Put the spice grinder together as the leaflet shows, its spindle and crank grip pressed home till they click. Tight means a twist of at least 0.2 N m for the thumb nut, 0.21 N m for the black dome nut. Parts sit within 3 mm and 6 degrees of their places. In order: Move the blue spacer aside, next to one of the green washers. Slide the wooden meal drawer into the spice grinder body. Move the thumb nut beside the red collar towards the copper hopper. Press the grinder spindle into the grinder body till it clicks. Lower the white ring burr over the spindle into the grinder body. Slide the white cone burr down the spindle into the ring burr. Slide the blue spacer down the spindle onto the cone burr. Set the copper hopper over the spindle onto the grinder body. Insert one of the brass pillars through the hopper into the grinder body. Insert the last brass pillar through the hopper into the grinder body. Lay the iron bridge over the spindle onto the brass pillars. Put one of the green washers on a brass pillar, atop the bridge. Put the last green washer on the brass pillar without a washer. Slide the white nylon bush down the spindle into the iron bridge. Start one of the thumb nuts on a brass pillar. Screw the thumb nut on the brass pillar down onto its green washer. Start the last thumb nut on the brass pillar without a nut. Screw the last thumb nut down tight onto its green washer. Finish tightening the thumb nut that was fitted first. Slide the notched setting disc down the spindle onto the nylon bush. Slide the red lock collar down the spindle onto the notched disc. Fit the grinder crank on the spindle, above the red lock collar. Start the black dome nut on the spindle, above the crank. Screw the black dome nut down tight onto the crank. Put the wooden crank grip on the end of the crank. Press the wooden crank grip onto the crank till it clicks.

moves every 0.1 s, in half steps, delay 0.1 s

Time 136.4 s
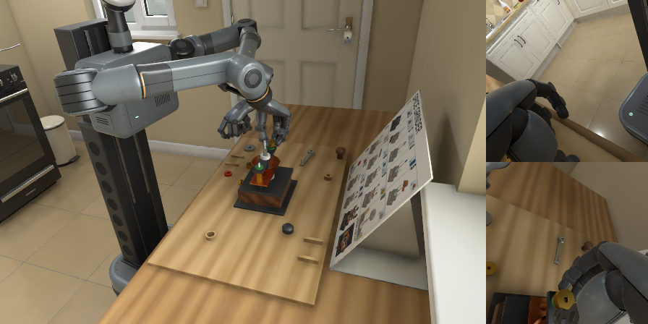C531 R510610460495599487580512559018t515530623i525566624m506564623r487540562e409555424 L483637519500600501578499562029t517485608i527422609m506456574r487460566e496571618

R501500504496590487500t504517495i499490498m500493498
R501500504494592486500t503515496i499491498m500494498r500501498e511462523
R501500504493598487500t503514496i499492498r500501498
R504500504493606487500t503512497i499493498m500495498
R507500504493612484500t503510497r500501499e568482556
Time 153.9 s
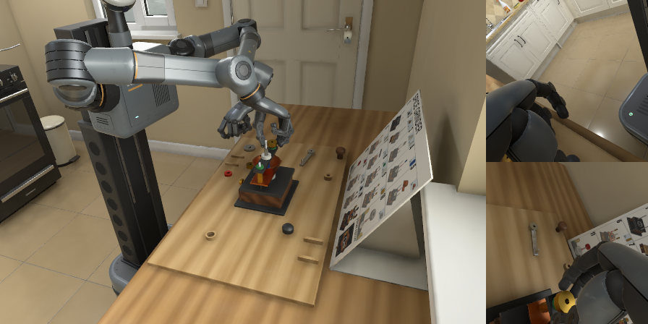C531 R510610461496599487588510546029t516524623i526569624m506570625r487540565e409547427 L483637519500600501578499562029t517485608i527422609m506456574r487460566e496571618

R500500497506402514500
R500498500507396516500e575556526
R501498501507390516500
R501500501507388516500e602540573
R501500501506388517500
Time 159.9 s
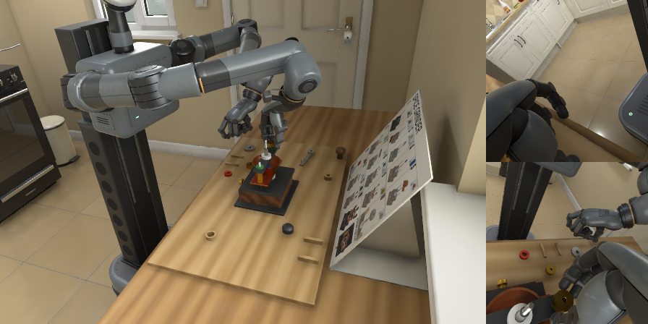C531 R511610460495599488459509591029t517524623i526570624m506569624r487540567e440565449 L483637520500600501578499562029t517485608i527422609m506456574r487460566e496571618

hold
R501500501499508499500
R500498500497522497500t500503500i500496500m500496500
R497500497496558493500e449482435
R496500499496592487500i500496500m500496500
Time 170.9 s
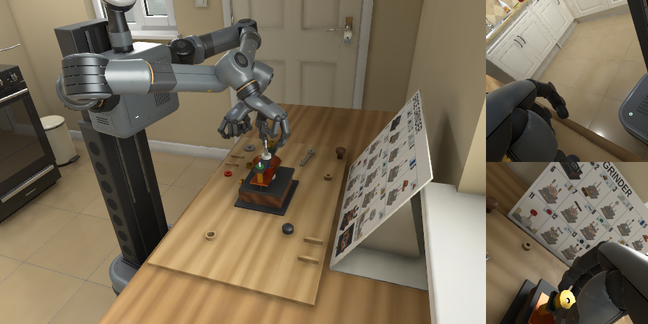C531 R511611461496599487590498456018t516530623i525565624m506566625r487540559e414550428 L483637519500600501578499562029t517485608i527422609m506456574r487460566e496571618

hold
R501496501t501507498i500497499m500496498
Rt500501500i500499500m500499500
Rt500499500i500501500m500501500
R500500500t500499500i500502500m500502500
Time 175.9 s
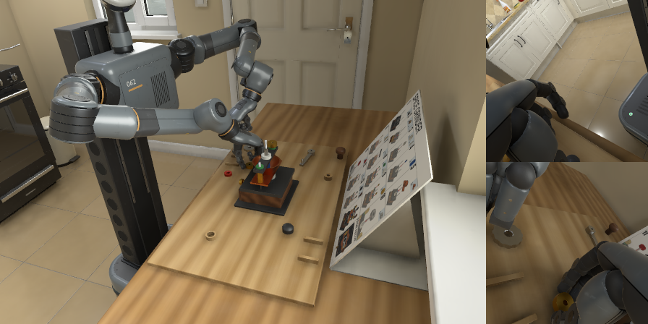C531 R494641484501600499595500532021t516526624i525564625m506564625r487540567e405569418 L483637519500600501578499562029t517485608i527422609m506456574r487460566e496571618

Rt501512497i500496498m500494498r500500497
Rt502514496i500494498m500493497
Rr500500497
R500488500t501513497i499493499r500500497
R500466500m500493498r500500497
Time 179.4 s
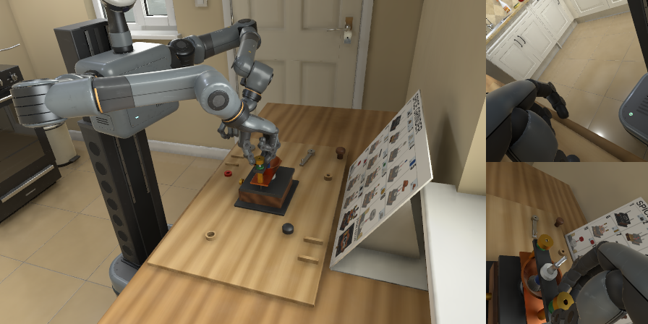C531 R501608436501600498588500548019t517528623i525563625m506563625r486543556e392558417 L483637519500600501578499562029t517485608i527422609m506456574r487460566e496571618

Rt501513497
hold
hold
R499500501500520500500
R499500501500542500500
R500500500500562500500
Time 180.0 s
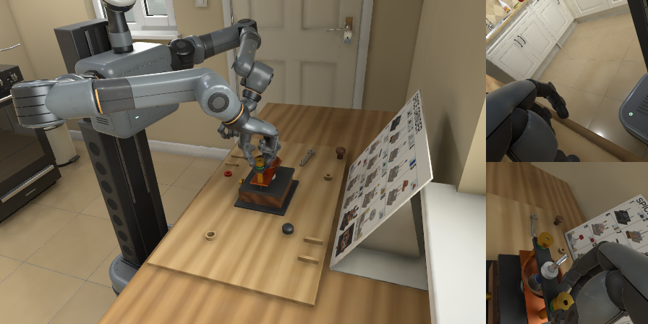C531 R501609436501600498592500539019t516528623i525563624m506563625r486543556e390557417 L483637519500600501578499562029t517485608i527422609m506456574r487460566e496571618

R500500500499578501500
R500500500497590500500e504480507
R501500499499598499500
R501500499499602499500
R501500499497604500500e561484521
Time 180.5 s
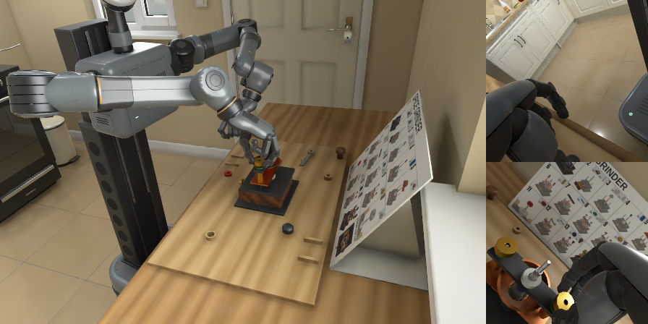C531 R502609436499600498593500463018t516528623i525563624m506563625r486543556e393553419 L483637519500600501578499562029t517485608i527422609m506456574r487460566e496571618

R500500497497606500500
R500500497497608500500
R500500497497608500500e588490545
R499498496499606501500
R499498496499606501500e582494556
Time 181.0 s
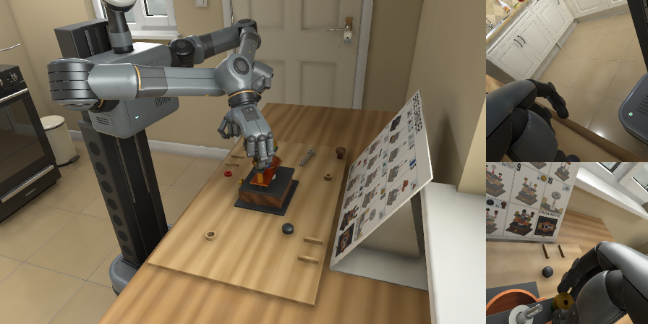C531 R502609436498600499521500402019t516527623i525563624m506562625r486543556e414551428 L483637519500600501578499562029t517485608i527422609m506456574r487460566e496571618

R499500496497606503500e580474573
R497500497497606503500e574460590
R496498496499606501500e569464599
R496498496497606500500e564484597
R496496496497606500500e561512589
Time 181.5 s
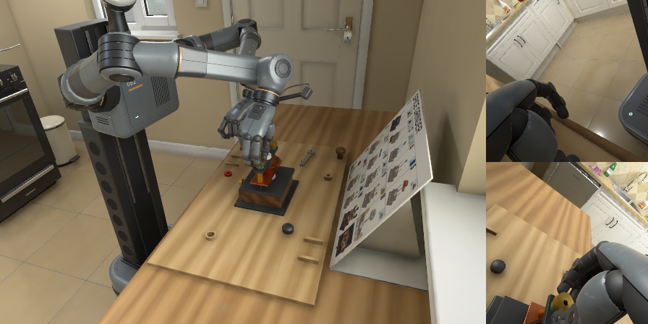C531 R501609436498600502430500428019t516527624i525562624m506562625r486543556e433544451 L483637520500600501578499562029t517485608i527422609m506456574r487460566e496571618

R497496497499582499500e547526558
R499496499500540500500t503514496i500496499
hold
hold
hold
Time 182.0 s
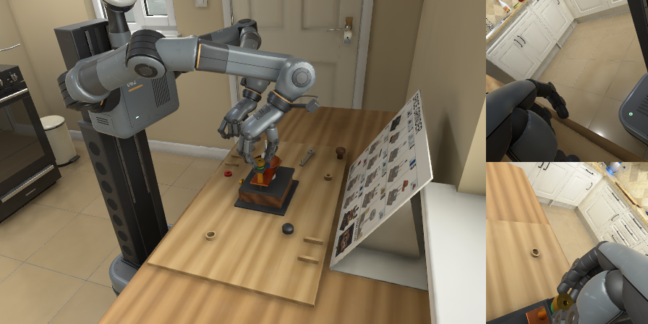C531 R501609436498600502405499469019t516527623i525563624m506562625r486543556e439548459 L483637519500600501578499562029t517485608i527422609m506456574r487460566e496571618

R497498497501490499500t501507499i500497500m500497499
R497498497503478497500t499500500i500499500m500499500
R500498497503442494500t500499500i500501500m500501500
R501498499506404491500t500499500i500502500m500502500e445430474
R500498500507388490500t500499500i500503500m500502500
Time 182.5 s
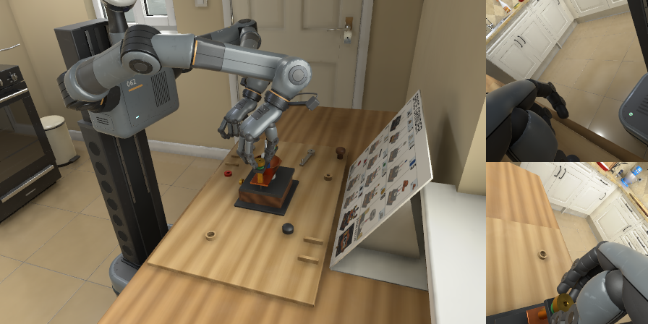C531 R501609435500600504419502442022t516525624i525564625m506564626r486543556e432539455 L483637519500600501578499562029t517485608i527422609m506456574r487460566e496571618

R499500501506384489500t500498500i500503500m500502500
R499502501504384487500t500496500i500503500m500503500e408452446
R500502503504384484500t500496499
R499500504504384484500t500500499i500502500m500504500r500498504e398486436
R497500503501386484500t500502500i500502500m500503499r500499505
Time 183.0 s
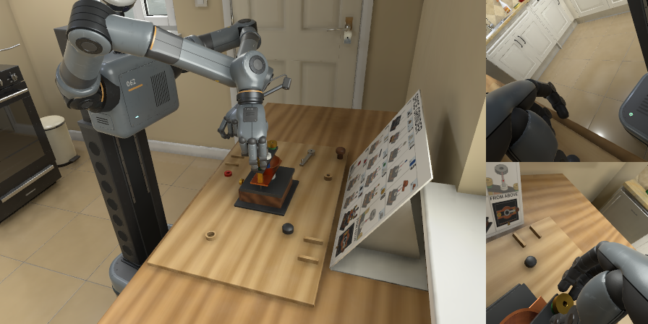C531 R502609436504599510513509401030t516521623i525568625m506567625r486543556e408528440 L483637519500600501578499562029t517485608i527422609m506456574r487460566e496571618

R497502503498384484500t501503500r500499505
R496504501497386486500r500499506e412548430
R496502499497400486500
R497500494498412487500r500499504
R497500497497418489500
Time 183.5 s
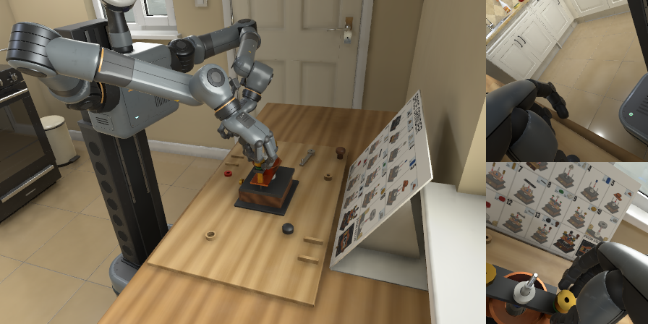C531 R501609437505599512591501458029t517524623i526569625m506570625r487540565e389537426 L483637519500600501578499562029t517485608i527422609m506456574r487460566e496571618

R500500500497422489500e481542473
R501500499499426490500e493564465
R500502494497426492500e503580463
R499502496497418492500e518592467
R499500496499412490500
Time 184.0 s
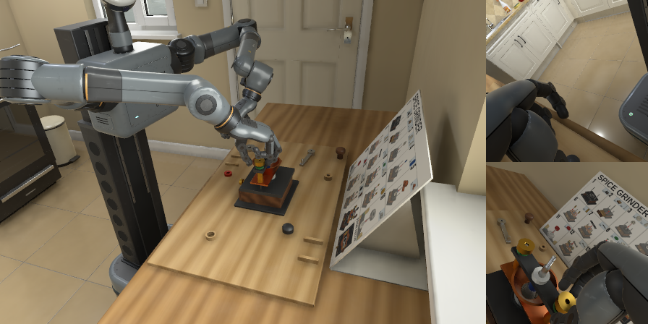C531 R501609436505599511597492521029t517524623i526569625m506570625r487540566e387550419 L483637519500600501578499562029t517485608i527422609m506456574r487460566e496571618

R500500497497404489500
R501500499496392487500
R500502500499414490500
R500502500501460496500
hold
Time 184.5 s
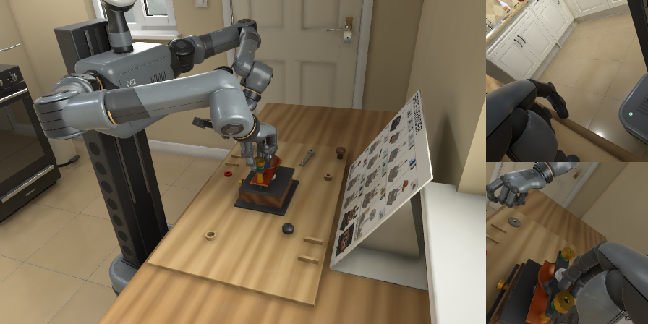C531 R501609435506599512547487587029t517524623i526569625m506570625r487540566e402566418 L483637519500600501578499562029t517485608i527422609m506456574r487460566e496571618

hold
hold
hold
hold
R501502501
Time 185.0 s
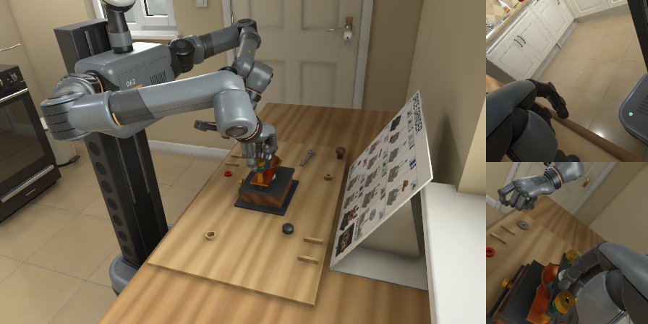C531 R500609435506599512544486589029t517524623i526569625m506570625r487540566e403567418 L483637519500600501578499562029t517485608i527422609m506456574r487460566e496571618

hold
hold
hold
R500500500501506501500t500502501i500496500m500497500
R499500501503520503500t500504501i500495500m500495500
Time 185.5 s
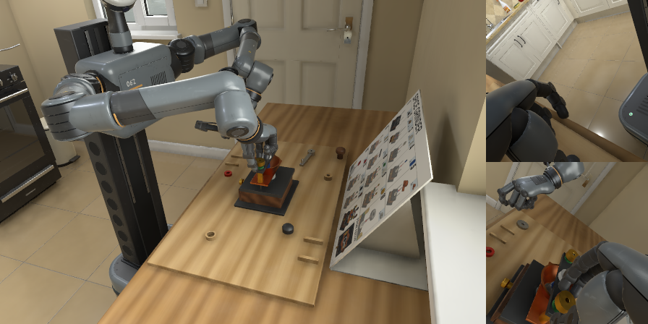C531 R501610436506599512545486588028t517524623i525569625m506569625r487540566e403567418 L483637519500600501578499562029t517485608i527422609m506456574r487460566e496571618

R499500501503558508500t500504500m500495500
R499500501503592511500t500503499i500497499m500499499e422458488
R497498503504596510500t501508498i500495499m500498499r500500498
R499496501506588508500t501512497i499493498m500495498r500500497
R501498501504580510500t501515496i499491498m500491497e465448510
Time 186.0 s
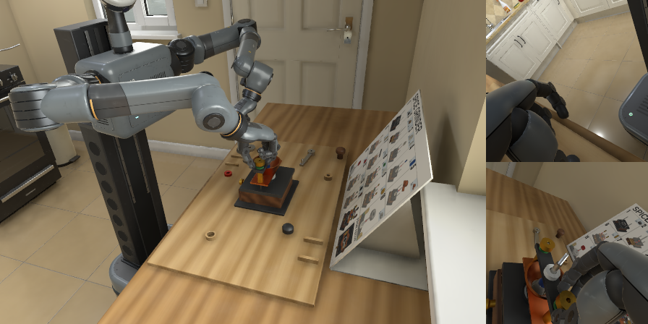C531 R501610436505599513592491537019t517530623i525565625m506567624r487540565e388558416 L483637520500600501578499562029t517485608i527422609m506456574r487460566e496571618

R501498499503578508500r500500497
R501498499503576508500m500491497r500500497
R501498499504580510500t501512497m500492498r500500497
R501498499504588510500t501510497i500494498m500494498r500500497e520478511
R501498499504596510500t500508498i500496499m500495499
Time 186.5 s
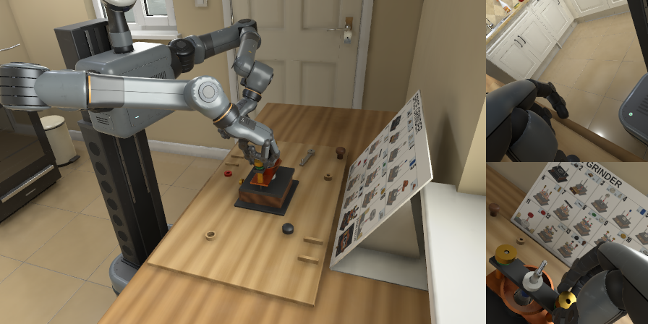C531 R501610437505599513593500464018t517529623i525563625m506566624r487540560e387549419 L483637519500600501578499562029t517485608i527422609m506456574r487460566e496571618

R501498499504604513500t500507498m500496499r500501497
R501498499506612514500t500506498i500497499m500497499e579474533
R501500499506614514500t500506499
R501500499504614516500t500506499r500502499e596480550
R500498497506614517500t500508498m500496499e598486557
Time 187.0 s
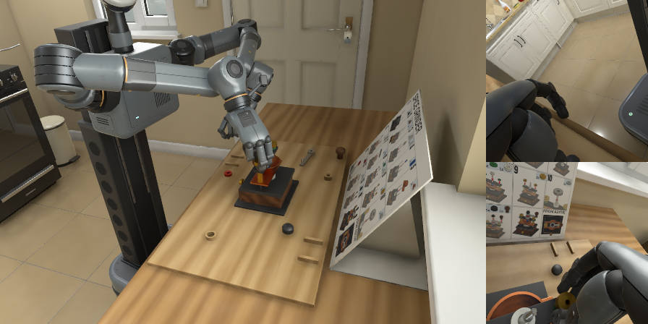C531 R502610436507599513518511402020t517528624i525563624m506565624r487542557e408544428 L483637519500600501578499562029t517485608i527422609m506456574r487460566e496571618

R500498497506614517500e592494563
R499498499504614516500i500498500
R499500499504614516500t501508498e581516566
R497500497507614516500e578504586
R499498499506610514500t501507499e574510593
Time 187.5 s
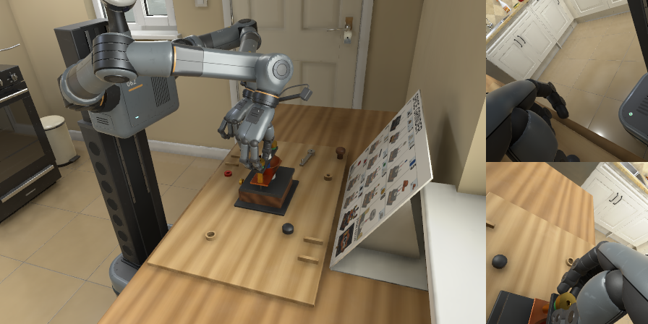C531 R502610435505599513422512439020t516528623i525563625m506565624r486543557e430544446 L483637519500600501578499562029t517485608i527422609m506456574r487460566e496571618

R501496501503574508500t501507499m500497499
R503496503503530503500t501506499i500498499
Rt500503499m500497499r500499501
Rt500502499i500497499r500499502
Ri500498500 L500500503
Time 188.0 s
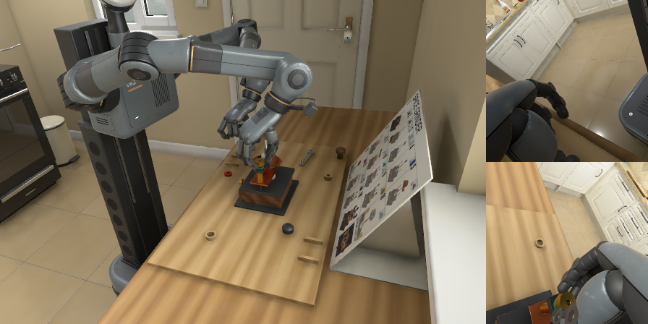C531 R502610435505599513405509469020t517529623i525564625m506567625r487542557e437547454 L483637519500600501578499562029t517485608i527422609m506456574r487460566e496571618

R501498501499492499500t500501500i500499500m500499500r500501500
R501498501499482496500t500500501i500500499m500501500r500501498
R500498503499450493500t500499501i500501500e472460492
R499498501496412487500t500498500i500501500m500501500r500500499
R497498500494392486500t500497500i500502500m500502500
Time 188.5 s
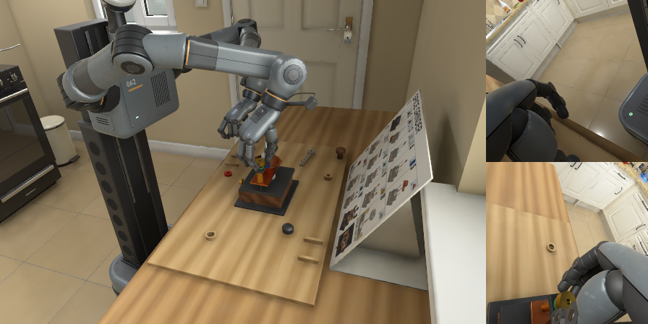C531 R502610436506599513424513436023t517528624i525567625m506569625r486543557e431540451 L483637519500600501578499562029t517485608i527422609m506456574r487460566e496571618

R496498501494386486500t500496500i500502500m500503500e422442462
R496500501494386486500t500497500i500503500r500499502
R497500503494386486500m500500499r500499505
R497500503496386484500r500499505e408488443
R496500501496386484500r500499505
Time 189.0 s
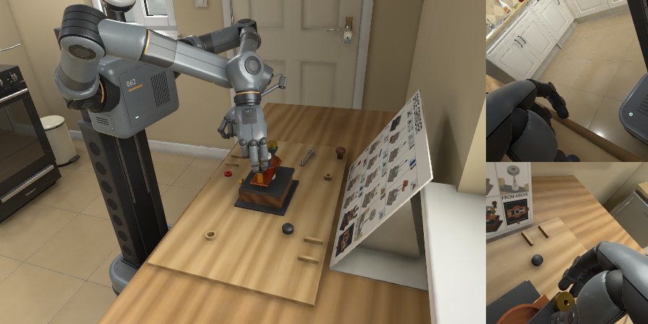C531 R502610436505599513520511403029t517524624i526570625m506570625r487542561e408530439 L483637519500600501578499562029t517485608i527422609m506456574r487460566e496571618

R496502501496386484500m500499500r500499505e408518440
R496502499496388484500r500499504
R497502497496400484500
R499500496497412486500r500500501e450528471
R499500496497420489500r500500501
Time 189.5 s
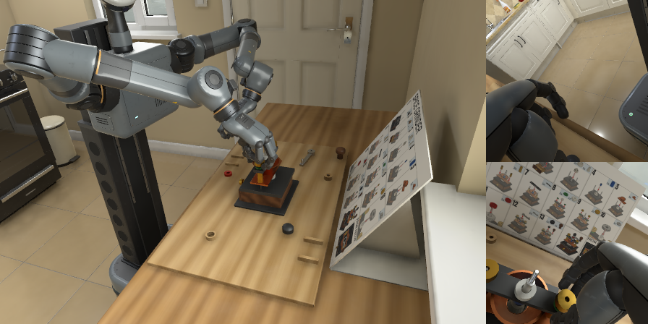C531 R501610437505599512593500462029t517524624i526570625m506570625r487540566e389536426 L483637519500600501578499562029t517485608i527422609m506456574r487460566e496571618

R500500497497424489500e480544472
R500500497499426490500e487568462
R500500494497426492500e497582460
R500500494497422492500e511588466
R499502496497414489500
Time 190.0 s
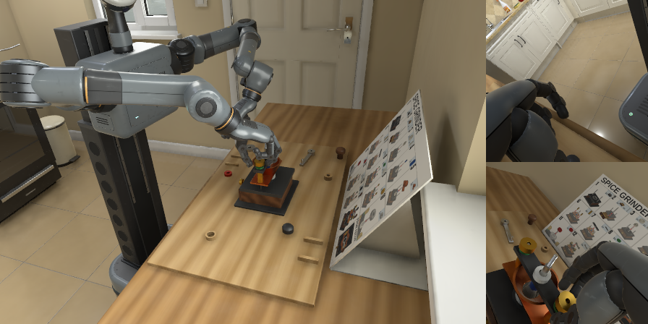C531 R501610436505599512594491532029t517524624i526570625m506570625r487540567e387554418 L483637519500600501578499562029t517485608i527422609m506456574r487460566e496571618

R500502497497406489500
R501500499496396487500
R500500500497406489500
R500502500500446494500
R499500501500482500500
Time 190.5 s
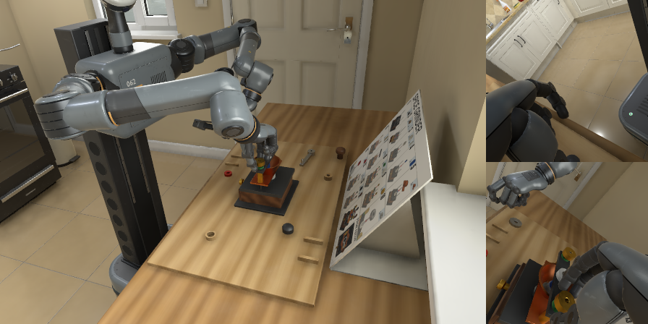C531 R501610436507599513544486588029t517524624i526570625m506570625r487540567e403567418 L484637519500600501578499562029t517485608i527422609m506456574r487460566e496571618

hold
hold
hold
R501502499501508501500t500503500i500497500m500498500
R501502499501522504500t500505500i499494500m500495500
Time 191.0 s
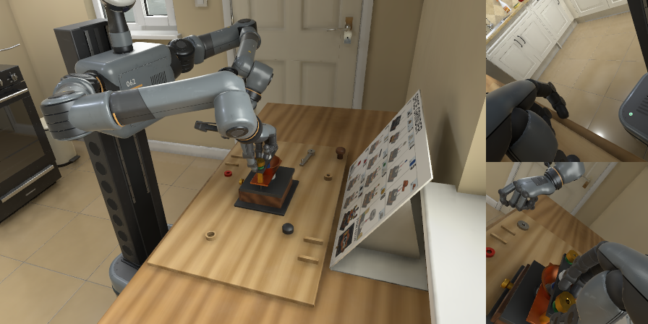C531 R501610436506599513544486589029t517524624i526570625m506570625r487540567e403567418 L483637519500600501578499562029t517485608i527422609m506456574r487460566e496571618

R499500499503558508500t500505500m500495500e449474489
R499500501504592513500t501507498i500496499m500497499r500500499
R497498503506596511500t502512497i500494498m500496498r500500497
R497498503504586510500m500496498e445448505
R501498501504580510500t501510497i499493498m500494498r500500497
